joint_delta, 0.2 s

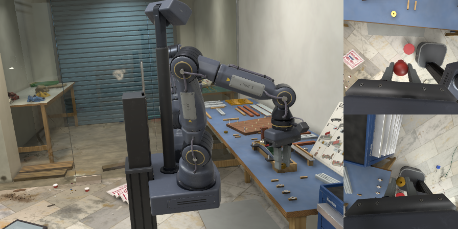R joints 19 -7 -7 109 -20 69 50, 298 -403 1073, 1 0 -100, -94 -34 -1, 25. L joints 29 0 -31 89 -10 73 -60, 216 574 1088, 0 0 -100, -2 -100 0, 36. Torso joints 533. Base. Camera -147 -1337 1499, 10 97 -24, 99 -12 -6

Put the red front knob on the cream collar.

R500500500500500500500475 L452487550555463478610491 B500500500
